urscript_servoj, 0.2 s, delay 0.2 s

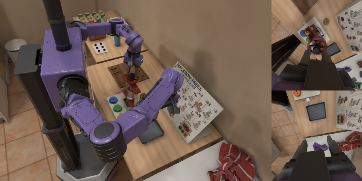R joints 141 66 47 116 -37 -106 -27, 439 -301 1108, -1 0 -100, 98 21 -1, 70. L joints 79 23 110 115 -39 -138 -164, 375 18 1081, -1 0 -100, 81 -59 -1, 38. Torso joints 814. Base. Camera 159 -769 1825, 20 64 -74, 97 -24 5
servoj([2.4642, 1.1531, 0.8220, 2.0192, -0.6500, -1.8438, -0.4679]) # right
rq_move(66) # right
servoj([1.3793, 0.4094, 1.9182, 2.0052, -0.6866, -2.4158, -2.8566]) # left
rq_move(151) # left
set_torso([0.814])
set_base([0.000, 0.000, 0.0000])

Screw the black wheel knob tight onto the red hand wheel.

servoj([2.4605, 1.1555, 0.8210, 2.0211, -0.6564, -1.8392, -0.4698]) # right
servoj([1.4800, 0.7294, 1.8915, 2.0859, -0.6466, -2.3091, -2.5035]) # left
set_torso([0.816])
set_base([0.000, 0.000, -0.0001])
